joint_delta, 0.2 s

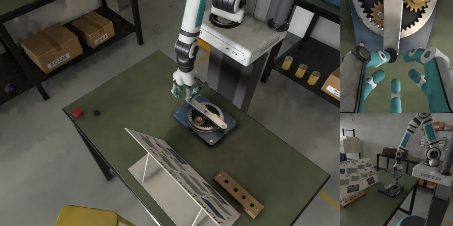R joints -13 18 143 0 19 62, 367 71 967, 0 0 -100, 65 -76 0, 44, tips 0 -30 146, 29 -9 147, 18 24 147, -19 24 147, -28 -8 147. Torso joints 795. Base. Camera 901 598 1839, -38 -45 -81, -74 67 -3

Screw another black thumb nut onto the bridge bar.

R554509454498537378499t500500500i499500500m500500500r501500500l501499500
